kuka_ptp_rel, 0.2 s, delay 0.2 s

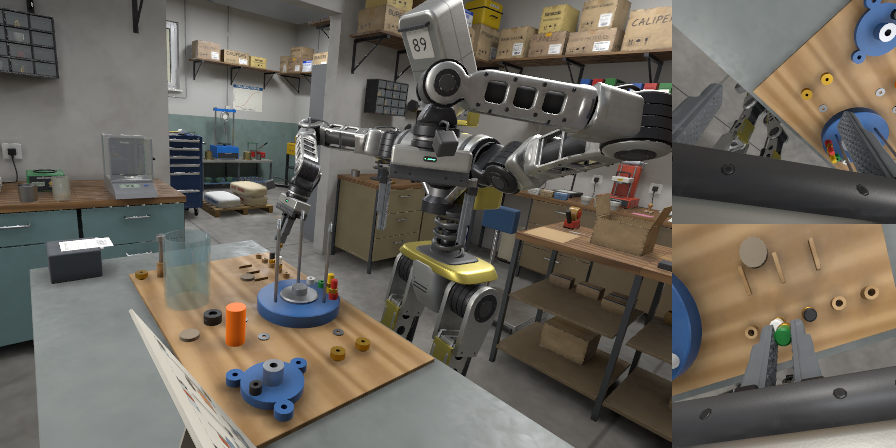R joints 98 56 -116 125 -118 65 -107, 417 -207 960, 34 2 -94, 6 -100 0, 14. L joints 139 66 -127 103 -70 95 -103, 400 350 1152, 0 0 -100, 71 -71 0, 110. Torso joints 479. Base. Camera 793 789 1301, -47 -84 -26, -88 46 9

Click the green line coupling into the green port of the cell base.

R: PTP_REL {A1 -1.50, A2 -8.73, A3 2.71, A4 -0.42, A5 0.29, A6 3.07, A7 6.11}
R: GRIP(0.3)
L: PTP_REL {A1 -0.01, A2 0.05, A3 -0.01, A4 0.11, A5 -0.05, A6 -0.04, A7 0.06}
